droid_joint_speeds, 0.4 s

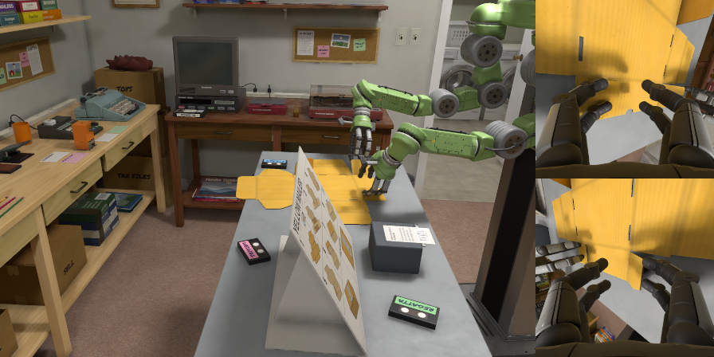R joints 4 -21 85 40 76 -117 132, 525 -84 944, 15 59 -80, 4 -81 -59, 47, tips 18 -30 146, 18 33 147, -18 33 147, -18 -30 146. L joints 7 -23 84 39 70 -108 130, 539 103 918, 24 -56 -80, 9 -80 59, 46, tips 18 31 146, 18 -31 147, -18 -27 144, -18 31 146. Torso joints 717. Base. Camera 960 1433 1522, -6 -91 -40, -100 6 1

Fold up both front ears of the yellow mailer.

[-0.23, 0.04, 0.05, -0.02, -0.08, 0.09, 0.17, 0.65, 0.000, 0.000, 0.000, 0.000, -0.003, 0.000, 0.000, 0.002, 0.003, 0.000, 0.000, 0.000, 0.00, 0.00, 0.00, 0.00, 0.00, 0.00, 0.00, 0.64, 0.000, 0.000, 0.000, 0.000, 0.000, 0.000, 0.000, 0.000, 0.000, 0.000, 0.000, 0.000, 0.000, 0.000, 0.000, 0.000]
